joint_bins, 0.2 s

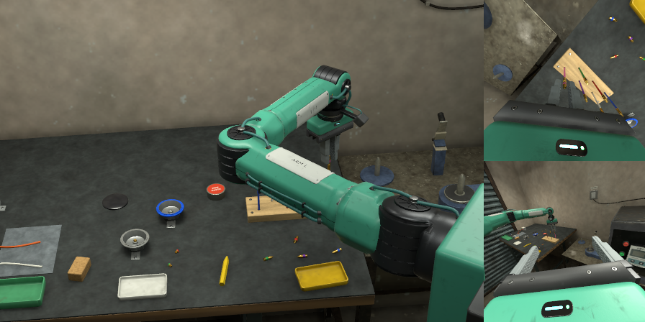R joints 29 22 -1 134 -92 73 -16, 467 -105 393, 29 96 -7, 96 -28 4, 110. L joints 75 79 -77 83 -92 87 -107, 537 636 147, 0 0 -100, -93 35 0, 16. Torso joints 654. Camera -932 -113 1280, 68 47 -57, 54 -84 -4

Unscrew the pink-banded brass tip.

129 128 128 128 128 128 129 255 138 128 116 127 130 127 38 37 127
